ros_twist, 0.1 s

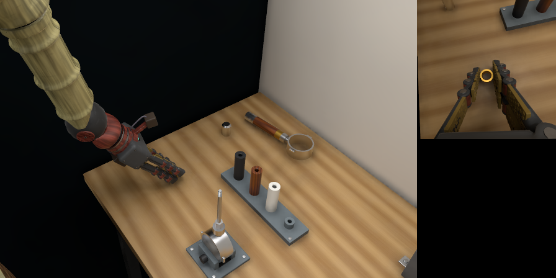R 619 24 30, 54 -28 -79, -46 -89 0, 24. Base. Camera 117 -488 805, 57 45 -69, 62 -78 0

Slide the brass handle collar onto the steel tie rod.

twist: {linear: {x: 0.004, y: -0.002, z: 0.042}, angular: {x: 0.00, y: 0.00, z: 0.00}}
gripper: {position: 0.018}
cmd_vel: {linear: {x: 0.000, y: 0.000}, angular: {z: 0.00}}
